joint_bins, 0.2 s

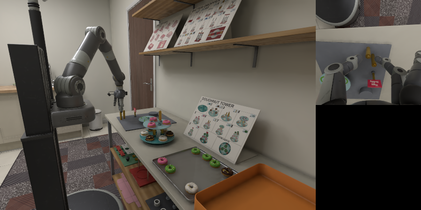R joints -45 35 1 106 -13 45 -50, 429 384 867, 0 0 -100, 9 100 0, 35, tips 0 -30 175, 30 125 157, 0 28 178, -30 125 157. Torso joints 740. Base. Camera 52 -991 1246, 46 85 -24, 88 -48 0

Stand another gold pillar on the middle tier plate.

126 137 126 127 133 120 127 58 128 128 128 128 128 128 128 128 128 128 128 128 128 128 128 128
